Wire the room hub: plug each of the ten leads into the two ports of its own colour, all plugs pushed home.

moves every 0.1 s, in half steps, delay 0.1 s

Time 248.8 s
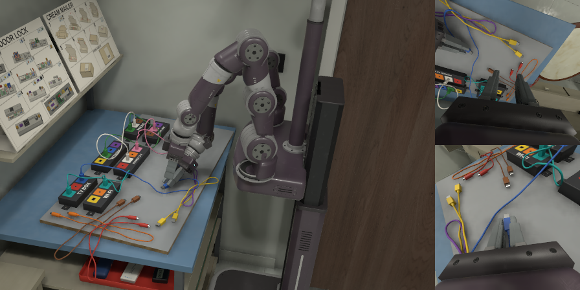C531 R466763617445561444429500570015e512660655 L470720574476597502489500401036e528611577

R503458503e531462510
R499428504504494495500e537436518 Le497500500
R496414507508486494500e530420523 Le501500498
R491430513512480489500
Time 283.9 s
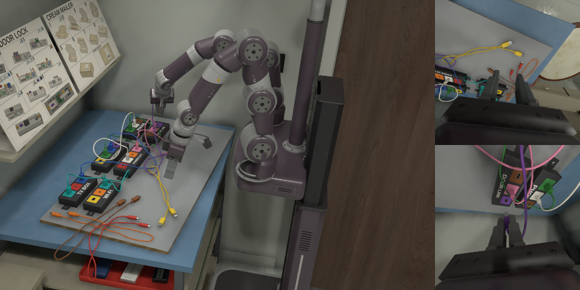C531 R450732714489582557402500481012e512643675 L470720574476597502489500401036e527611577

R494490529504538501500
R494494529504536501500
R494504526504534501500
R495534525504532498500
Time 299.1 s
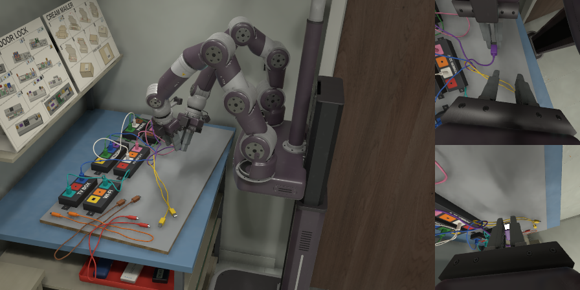C531 R476738640473586457584500446015e527628668 L471721621525593526574499432036e504619590

L507518551515478492500e483514514
L509528539510484495500e481514516
L507520522e488510511
L504506508e496504505
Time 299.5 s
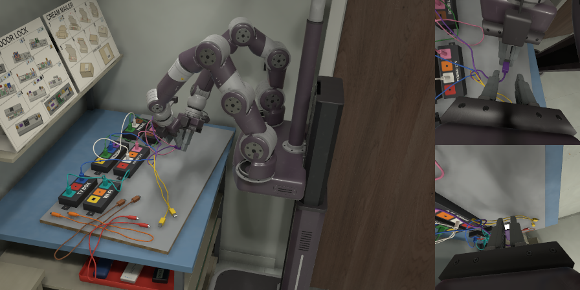C531 R476738640472585455585499447015e527629669 L472725632525589538584499446036e500622593

Le499500502
L503498500
hold
hold
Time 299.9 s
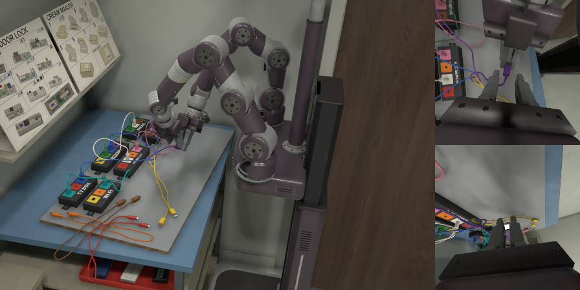C531 R476738640473585455585499447015e527628669 L472726633525588539585500447036e500623594

R501498498500500500490 L502512504499502502491
L502526507497504503500
L504532508
L506528508
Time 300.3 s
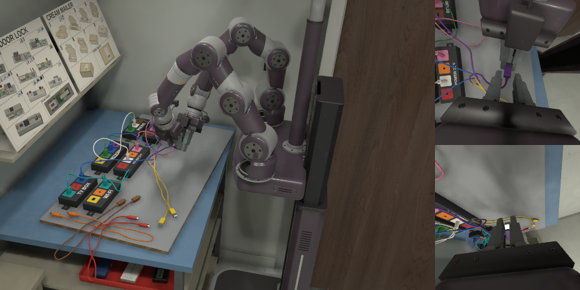C531 R476738640473585455585499447015e527628668 L472730634525589538584500445027e498624595

L505518507
R503498500 L505508504
L504502501
hold
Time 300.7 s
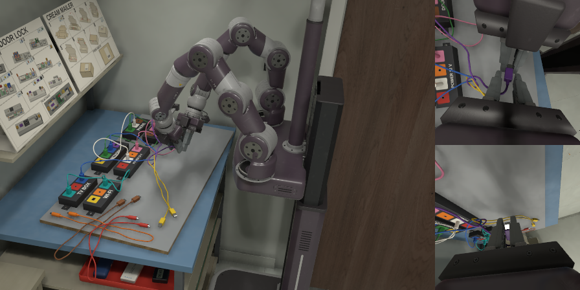C531 R476738640473585455585499447015e527628669 L473733635525589538584500445027e496626597

hold
L501498498499502502473
hold
hold
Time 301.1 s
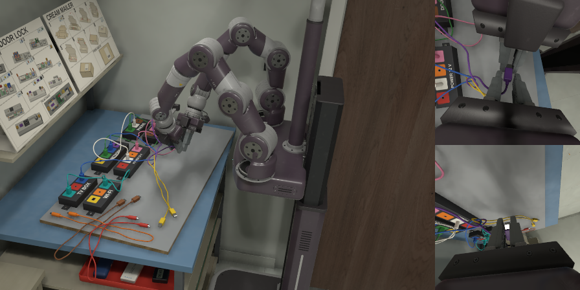C531 R476738640473585455585499447015e527628669 L473734635524590537583500445015e496626597

hold
hold
hold
R503498500502500501514 L503498500500500500505
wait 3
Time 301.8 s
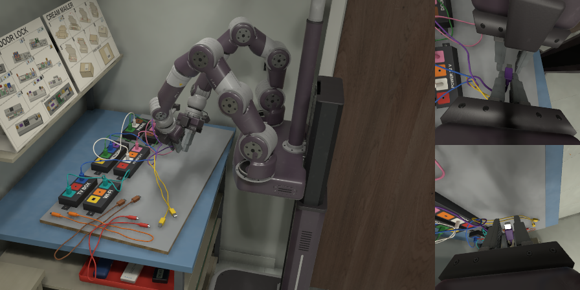C531 R476738640472585456584500447029e527628668 L473733635524590537583500445015e496626597

R505494507 L500500500
R513484519
R521474531503506497500
R526466540508516494500
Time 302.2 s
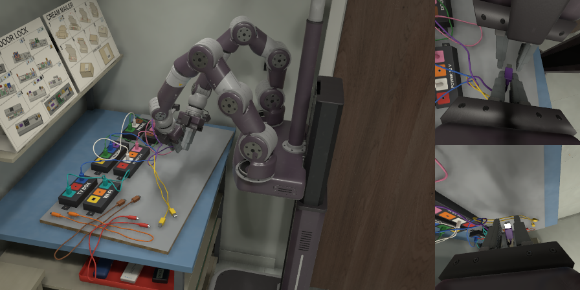C531 R478737642472585456585500447029e529627669 L473734635525589537583500445015e496626597

R524474536515522489500
R513488522517526486500
R505496515516530487507 L500498497499502502500
R506498521513532488500 L497500497495506503500
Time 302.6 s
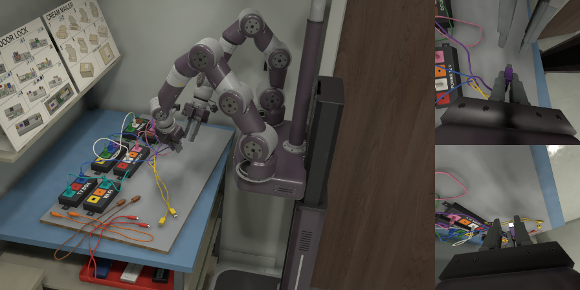C531 R482732649473591468575500434029e534620670 L473734636524590537583500445015e496626597

R511494530510532488500 L494500500489514509500
R513492540508534491500 L492498504483520514500
R514490551505536494500 L492498504480524517500
R518488560502536494500 L489500504480524520500
